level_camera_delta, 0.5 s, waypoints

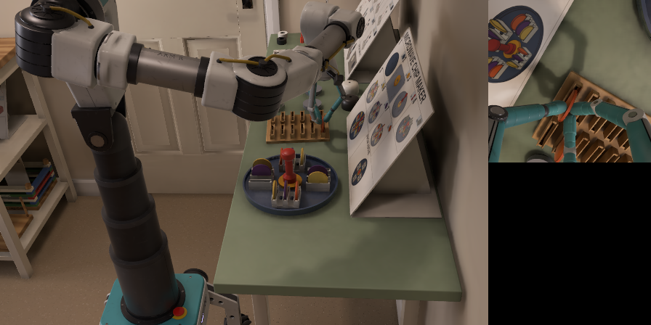R 133 767 1285, 2 99 14, -100 1 7, 4, tips 0 -11 200, 5 4 200, -7 4 200. Base. Camera 1680, -5 57 82, 100 9 0

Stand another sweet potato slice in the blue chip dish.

R500479499500501500496t500508498i494496497m510494497 B500500500
